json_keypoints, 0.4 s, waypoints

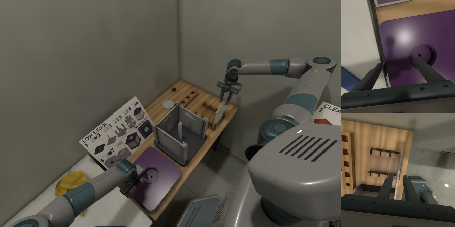R 347 -595 221, -1 0 -100, -100 8 1, 32. L 501 100 95, 0 0 -100, -8 -100 0, 109. Base. Camera 186 161 1018, 39 -48 -79, -81 -58 -5
{"right": {"points": [347.9, -595.5, 340.6, 373.3, -597.1, 220.5, 321.1, -592.9, 220.8]}, "left": {"points": [501.1, 99.5, 214.6, 496.0, 35.5, 94.4, 505.7, 164.1, 94.7]}, "base": [0.0, 0.0, 0.000]}

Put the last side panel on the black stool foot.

{"right": {"points": [347.6, -593.6, 295.4, 373.2, -595.3, 175.3, 321.0, -591.2, 175.5]}, "left": {"points": [501.2, 99.4, 214.6, 496.1, 35.4, 94.5, 505.8, 164.0, 94.8]}, "base": [-0.1, 0.0, 0.000]}
